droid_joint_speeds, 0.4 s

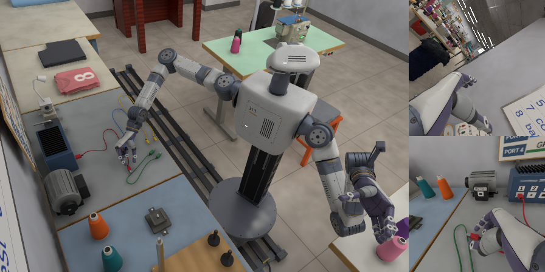R joints 59 91 -85 106 98 -12 40, 516 -407 846, 25 63 -73, 93 -37 0, 12, tips 16 28 125, 15 67 126, 6 43 74, -10 40 66, -21 39 59. L joints 30 44 30 143 23 -89 114, 449 433 1268, 96 -23 13, -24 -97 1, 96, tips 15 12 123, 21 -106 124, 4 -106 125, -13 -107 122, -28 -104 102. Torso joints 620. Base. Camera 984 300 1851, -58 -39 -71, -62 78 8

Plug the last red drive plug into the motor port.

[0.00, 0.00, 0.00, -0.01, 0.01, 0.01, -0.02, 0.87, 0.000, 0.000, 0.000, 0.000, 0.000, 0.000, 0.000, 0.000, 0.000, 0.000, 0.000, 0.000, 0.000, 0.000, 0.000, 0.00, 0.00, -0.01, 0.00, 0.00, 0.00, 0.00, 0.00, 0.000, 0.000, 0.000, 0.000, 0.000, 0.000, 0.000, 0.000, 0.000, 0.000, 0.000, 0.000, 0.000, 0.000, 0.000, 0.000, 0.000, 0.000, 0.000]
